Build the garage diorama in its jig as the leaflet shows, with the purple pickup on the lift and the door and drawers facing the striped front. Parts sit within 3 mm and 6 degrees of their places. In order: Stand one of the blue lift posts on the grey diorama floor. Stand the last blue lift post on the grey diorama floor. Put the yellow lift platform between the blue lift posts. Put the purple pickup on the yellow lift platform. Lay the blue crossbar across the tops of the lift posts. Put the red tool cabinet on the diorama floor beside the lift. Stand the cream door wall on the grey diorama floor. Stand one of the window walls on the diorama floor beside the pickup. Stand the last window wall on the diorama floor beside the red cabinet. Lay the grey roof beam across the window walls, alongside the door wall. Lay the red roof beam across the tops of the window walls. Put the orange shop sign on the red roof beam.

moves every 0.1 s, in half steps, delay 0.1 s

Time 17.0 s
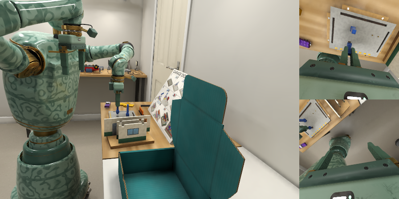C517 R427533427499600500488500401110e388500371 L461585488500600501524500403009e462515558

L500504500
hold
hold
hold
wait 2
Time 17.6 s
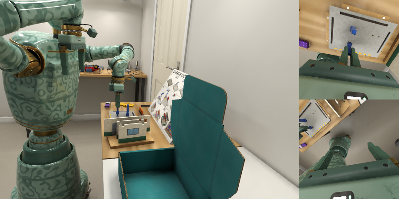C517 R427533427499600500488500401110e388500370 L461586488500600500524500403009e462516558

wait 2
L498500501501498497500
L498502501
L498506501
L498510501
L498510501
